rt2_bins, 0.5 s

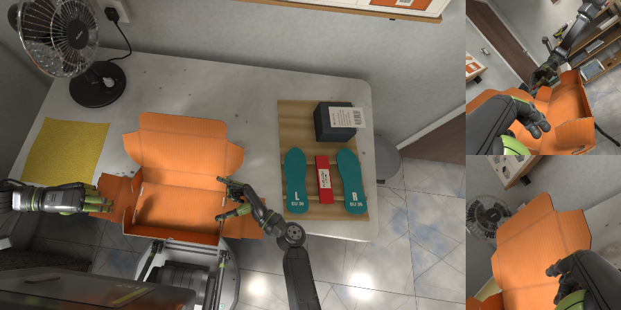R 304 -139 92, -10 97 -21, 99 11 8, 68, tips 15 -11 124, 15 102 125, 6 43 74, -10 41 65, -21 39 59. L 228 190 89, 8 -47 -88, -17 86 -48, 46, tips 15 -16 124, 23 -77 125, 6 -77 125, -10 -41 66, -22 -39 60. Base. Camera 173 -187 809, 35 4 -94, 14 -99 1

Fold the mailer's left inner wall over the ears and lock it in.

0 122 125 119 146 160 111 73 128 128 128 128 128 128 128 128 128 128 128 128 128 128 128 128 128 128 128 128 128 132 128 128 128 128 128 128 128 128 128 128 128 128 128 128 128 128 128 128
